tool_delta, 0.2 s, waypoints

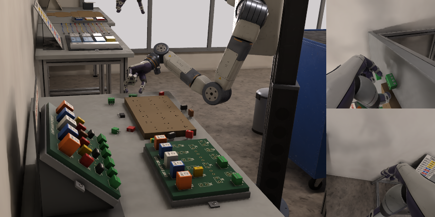R -144 227 1930, 0 100 0, -99 0 17, 96, tips 15 -12 123, 21 106 124, 4 106 125, -13 107 122, -28 104 102. L -107 523 1635, -5 63 -78, 100 0 -6, 27, tips 15 -18 124, 15 -76 126, 6 -43 74, -10 -40 66, -21 -39 60. Base. Camera 554, 1 35 94, 100 -4 0

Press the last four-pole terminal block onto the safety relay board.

R500500500 L500500501500500500499t500500500i500500500m500500500r500499500l500500500 B500500500
